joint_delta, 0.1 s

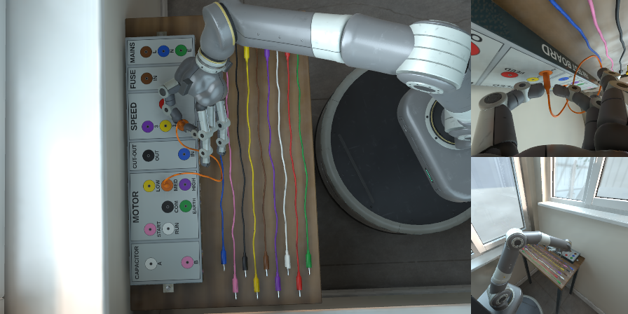R joints 27 24 -16 99 41 71 157, 640 -247 68, 59 37 -71, -39 91 16, 14, tips 0 -21 157, 30 97 175, 0 16 160, -30 99 175. Torso joints 506. Base. Camera 614 12 1373, -4 -11 -99, -90 43 -1

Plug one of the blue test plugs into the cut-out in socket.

R507483494502481520499502t500500500i500513493m500501500r500511494 B500500500
